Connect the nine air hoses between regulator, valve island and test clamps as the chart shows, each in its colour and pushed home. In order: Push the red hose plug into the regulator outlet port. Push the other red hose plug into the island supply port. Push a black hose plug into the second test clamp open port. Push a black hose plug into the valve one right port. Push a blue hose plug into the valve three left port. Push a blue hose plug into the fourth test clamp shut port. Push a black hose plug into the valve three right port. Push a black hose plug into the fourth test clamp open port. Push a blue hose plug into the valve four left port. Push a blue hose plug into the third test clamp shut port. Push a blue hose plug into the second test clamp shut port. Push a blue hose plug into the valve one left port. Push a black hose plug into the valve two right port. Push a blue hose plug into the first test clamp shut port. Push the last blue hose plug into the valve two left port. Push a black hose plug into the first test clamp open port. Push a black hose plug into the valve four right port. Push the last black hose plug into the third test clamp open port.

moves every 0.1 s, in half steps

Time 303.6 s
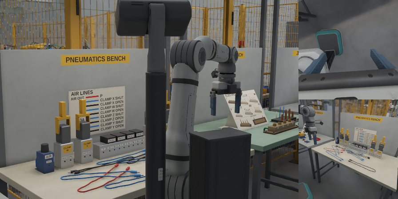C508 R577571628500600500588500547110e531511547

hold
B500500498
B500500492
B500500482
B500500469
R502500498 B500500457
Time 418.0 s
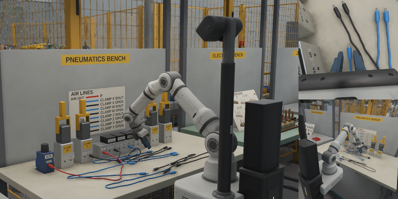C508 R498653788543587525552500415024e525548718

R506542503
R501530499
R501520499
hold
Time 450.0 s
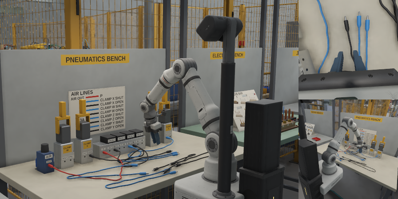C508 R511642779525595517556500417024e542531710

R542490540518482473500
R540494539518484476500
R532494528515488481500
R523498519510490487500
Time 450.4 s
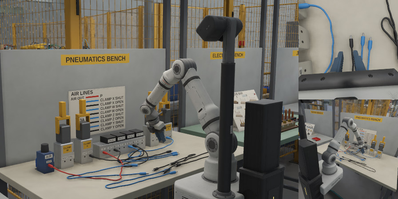C508 R518640786536588531565500424024e542532711

R512500511506494494500
R504500504503498497500
hold
hold
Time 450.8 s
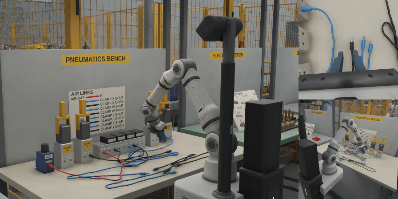C508 R519641787538587533566500425024e542532711

R511516503500502500500
R523532505500504500500
R534550511499506501500
R536560512499508501500
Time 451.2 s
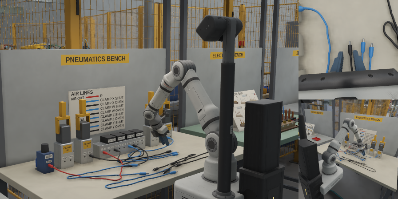C508 R524648789538587531563500423024e542534714

R527560507
R514550503
R504534499
R500524500
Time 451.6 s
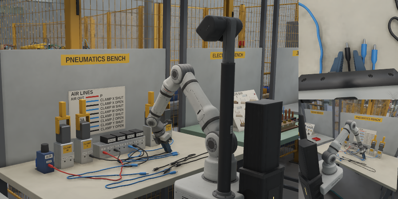C508 R527658790539587531562500422024e540539719

hold
R500504500
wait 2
R500504500500500500476
hold
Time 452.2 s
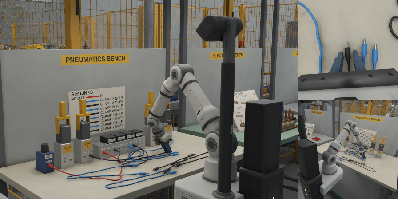C508 R527658790539587531562500422024e540539720

hold
hold
hold
hold
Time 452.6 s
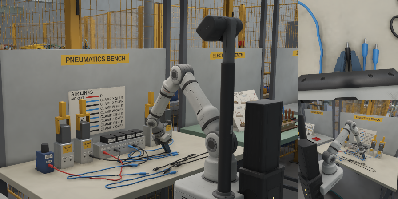C508 R527658790539587531562501422013e540539720

R500492497
R499472496499496499500
R497442500500488500500
R497418503500478500500
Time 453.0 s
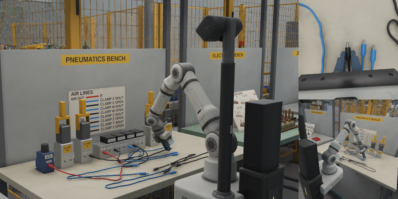C508 R526653790538587532565500424012e542536717

R502422513500470500500
R509450525500466500500
R516478538499462501500
R521494542499460501500
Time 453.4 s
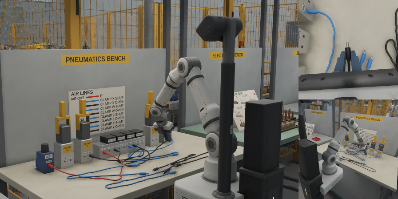C508 R528641794529587540581500442012e548529711

R521498542500460500500
R519498541500460500500
R519498541500460500500
R521498542501460501500
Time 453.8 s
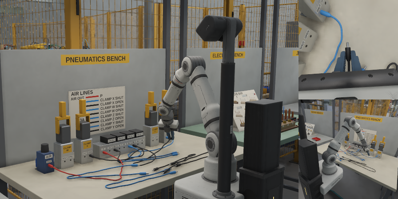C508 R532641803516587546595500468012e554529713

R521500542501462501500
R521500542500462500500
R519498541500460500500
R519498541500460500500
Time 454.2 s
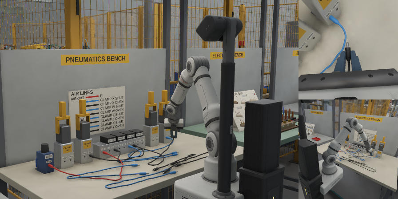C508 R536641812502587549600500496012e559529717

R522498541500460500500
R522500541500460500500
R522500541500460500500
R519498541500460500500
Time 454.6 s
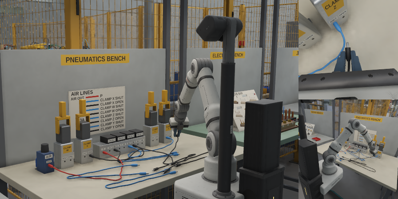C508 R540641820488587547597500524012e565532722

R519500541500458500500
R519500541500458500500
R516502541500460500500
R512506542500462500500
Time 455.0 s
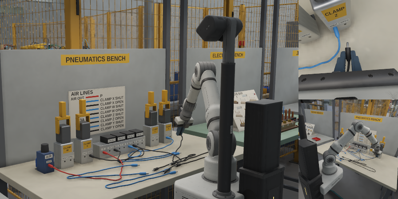C508 R544641829475587542586501550012e570537729

R501522542501466499500
R484540543501472499500
R471544539500480500500
R471532533500490500500
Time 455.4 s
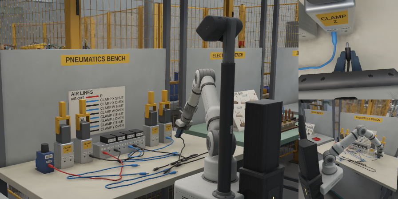C508 R542648838468588536574500567012e571547738

R482516522500496500500
hold
R497500500
hold
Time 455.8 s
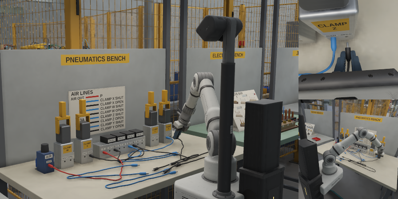C508 R539650840467588535573500568012e569550741

hold
hold
R492498511501498501500
R483498520503498503500
